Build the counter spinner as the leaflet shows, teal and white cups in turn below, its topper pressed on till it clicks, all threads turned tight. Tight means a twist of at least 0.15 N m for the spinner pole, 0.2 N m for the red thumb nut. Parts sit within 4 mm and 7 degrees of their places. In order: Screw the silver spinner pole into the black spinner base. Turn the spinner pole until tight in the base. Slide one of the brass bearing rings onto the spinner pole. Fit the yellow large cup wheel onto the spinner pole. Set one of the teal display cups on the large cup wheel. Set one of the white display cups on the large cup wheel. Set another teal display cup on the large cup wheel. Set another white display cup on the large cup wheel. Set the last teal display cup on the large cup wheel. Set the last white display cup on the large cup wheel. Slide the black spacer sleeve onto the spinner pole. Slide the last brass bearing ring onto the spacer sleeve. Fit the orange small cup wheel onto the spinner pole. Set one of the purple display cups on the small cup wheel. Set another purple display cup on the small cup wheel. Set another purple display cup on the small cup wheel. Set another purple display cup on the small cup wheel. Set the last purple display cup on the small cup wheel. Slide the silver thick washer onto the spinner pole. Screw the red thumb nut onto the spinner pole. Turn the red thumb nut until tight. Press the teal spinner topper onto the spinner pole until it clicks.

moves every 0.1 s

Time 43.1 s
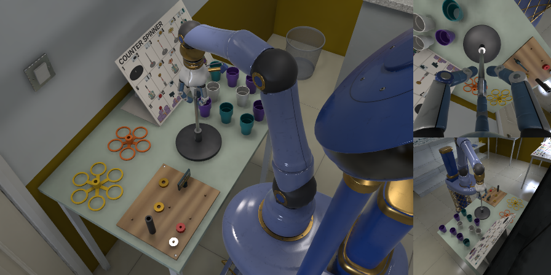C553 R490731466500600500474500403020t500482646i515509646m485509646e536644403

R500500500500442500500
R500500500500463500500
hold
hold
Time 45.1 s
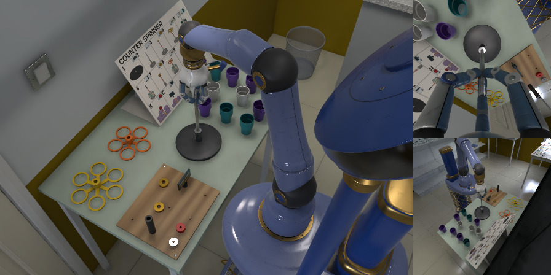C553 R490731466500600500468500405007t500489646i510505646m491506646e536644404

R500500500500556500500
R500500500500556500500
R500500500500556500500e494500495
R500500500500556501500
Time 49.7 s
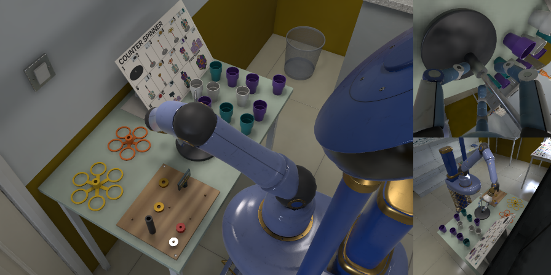C553 R489772465543578545554438557050t500467647i528516646m472516646e494665386

R500521500
R500511500
hold
hold
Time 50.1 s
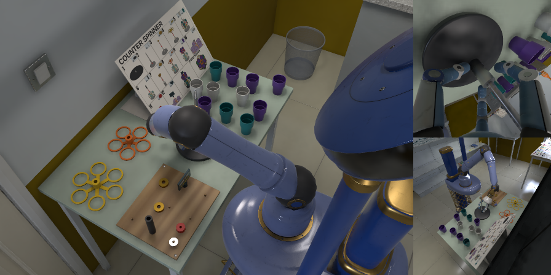C553 R489776465542579545554438557050t500467647i528516646m472516646e491669387

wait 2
Rt500503500i498499500m502499500
Rt500505500i496498500m503498500
hold
Rt500505500i496498500m503498500
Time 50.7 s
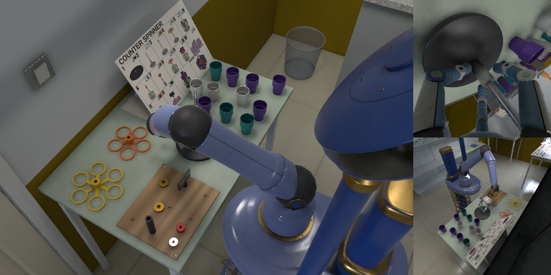C553 R489776465542579545554438557043t500471647i526515646m474515646e491669387

Rt500505500i496498500m503498500
Rt500505500i496498500m503498500
Rt500505500i496498500m503498500
Rt500505500i496498500m503498500
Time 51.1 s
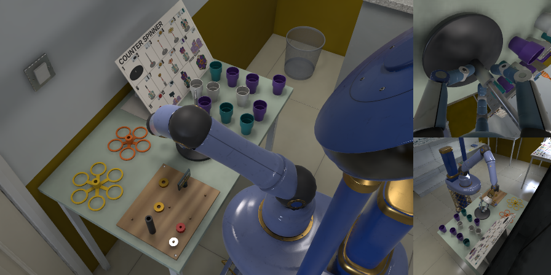C553 R489776465542579545554438557034t500477646i521513646m477513646e491669387

Rt500505500i496498500m503498500
Rt500499500i496498500m503498500
R500500500t500499500i500499500m503498501
Ri501500500m504498501
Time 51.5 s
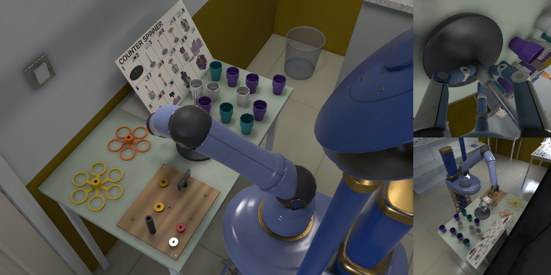C553 R489776465542579545554438557029t500478647i520511647m481511647e491669387

Rm504498500
Rt500501499i498499499m502499499
Rt500511496i486492494m513493493
Rt500516493i480488489m519489489
R500500500500501500500t500517492i477487487m523487486
R499499501500507500500t500519490i475486484m526486483
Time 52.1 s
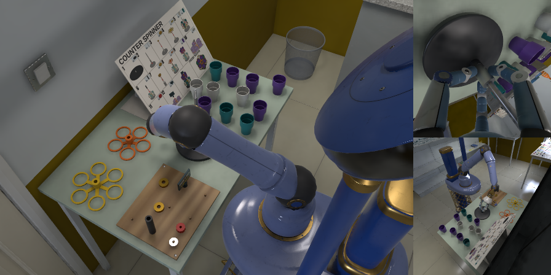C553 R489776465542579545554438557023t500481645i518510646m483509646e491669387

R499499501500515500500t500519490i473485482m527485482
R499499501500519500500
R499499501500519500500t500521489i469485479m530483478
R499500501500519500500t500523486i466484475m533481474
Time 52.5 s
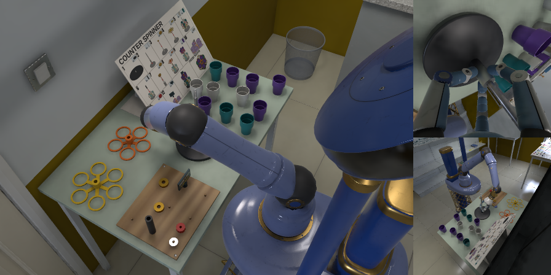C553 R489776466551579533566439543022t500483645i518508646m484510646e488673392

R499500502500520500500t500526484i463483471m535479470
R499499502500520499500
R499499502500519499500t500524486
R500499502500519499500i462484472
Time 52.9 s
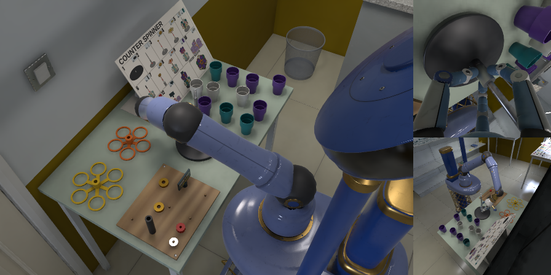C553 R489776466558579518576439524021t500484644i518508645m484511646e486678398

R500499502501520500500
R500499502501520499500
R500499502500519499500i461486472m534477469
R501500502500520499500
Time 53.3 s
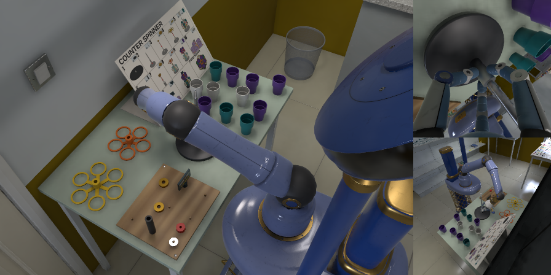C553 R488776466561579501579439502020t500485644i519506645m484509646e485683405

R502500502500519499500t500522487i460488471
R503500501500512499500
R504500500500505499500t500517490i459488469m535491473
Ri459488470
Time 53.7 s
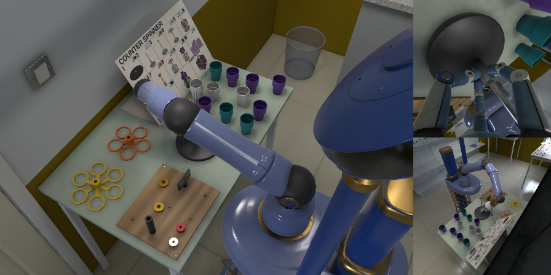C553 R488776466560579491578439489015t500489642i519506645m485501644e485687410

Rt500516491i460489472
Rt500512493i468488479m527490480
Rt500504498i488497495m511497495
Rt500499500i500501500m499500500
Rt500499500i501501500m499501500
Rt500499500i501502500m498502500
Rt500498500i501502500m498503500
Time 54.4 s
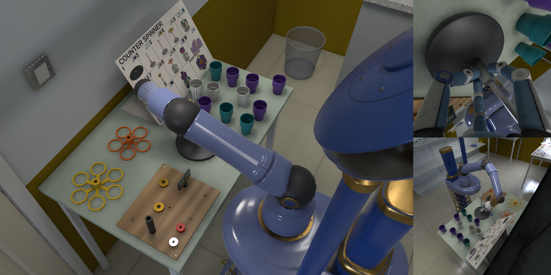C553 R488776466561579490578439488020t500486643i522506646m484500644e485687410

Rt500498500i501503500m497503501
Rt500498500m498503501
Rm499501500
hold
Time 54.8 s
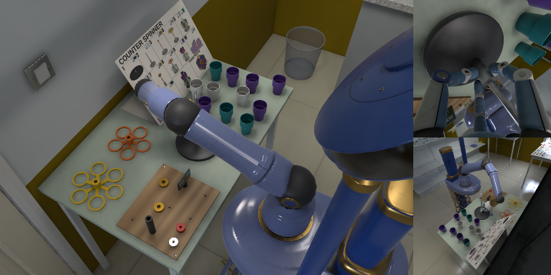C553 R488776466561579490578438488024t500484642i523508646m481503644e485687410

Ri499499500
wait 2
Rt500490502i504504500m493507501
R500499501t500482504i506507501m490511502
R490497502t500480504m491511502
R477495503501500500500t500491503i503505501m495508502
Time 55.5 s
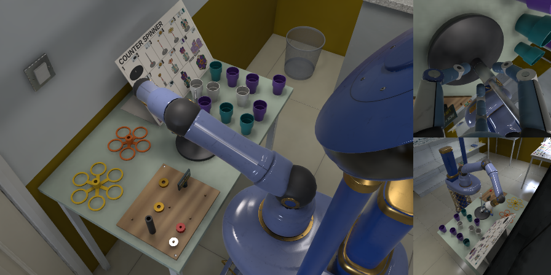C553 R486775467561579490578438488048t500466646i528514646m473513646e484688410

R464494504500500500500t500499501
R457493503499499501500i501502500
R460496498496494503500
R470499490493488507500
